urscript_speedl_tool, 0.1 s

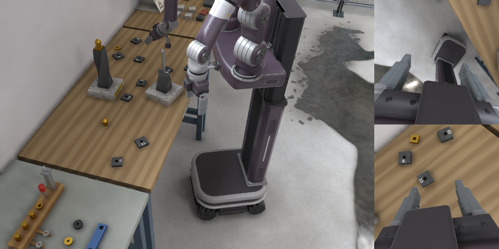R -167 1069 1726, -45 74 50, 75 0 66, 69. L 49 902 1021, -1 100 0, -43 0 90, 94. Base. Camera 1224, 1 71 71, 100 -2 0

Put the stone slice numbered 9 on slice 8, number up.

speedl(in_tool([0.063, -0.146, 0.214, -0.12, 0.02, 0.13]), a=5) # right
rq_move(67) # right
speedl(in_tool([0.000, 0.000, 0.000, 0.00, 0.00, 0.00]), a=5) # left
rq_move(0) # left
set_base([0.000, 0.000, 0.00])
